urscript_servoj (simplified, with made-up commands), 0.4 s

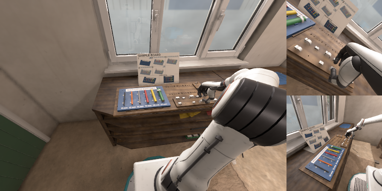R joints 52 9 102 21 60 -88, 490 -363 66, -1 1 -100, 100 1 -1, 8, tips 24 45 154, 25 87 157, 9 62 105, -14 57 94, -30 55 84. Torso joints 284. Base. Head -7 42. Camera 24 145 578, 74 -9 -67, -12 -99 0
servoj([0.9142, 0.1484, 1.7879, 0.3720, 1.0543, -1.5387])
rq_move(240)
set_thumb([0.024, 0.045, 0.154])
set_index([0.025, 0.087, 0.157])
set_middle([0.009, 0.062, 0.105])
set_ring([-0.014, 0.057, 0.094])
set_little([-0.030, 0.055, 0.084])
set_torso([0.284])
set_base([0.000, 0.000, 0.0000])
set_head([-0.1220, 0.7331])

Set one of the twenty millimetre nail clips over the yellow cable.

servoj([0.9159, 0.1679, 1.8239, 0.4161, 1.0030, -1.5693])
rq_move(241)
set_base([0.000, 0.000, 0.0001])
set_head([-0.1219, 0.7320])
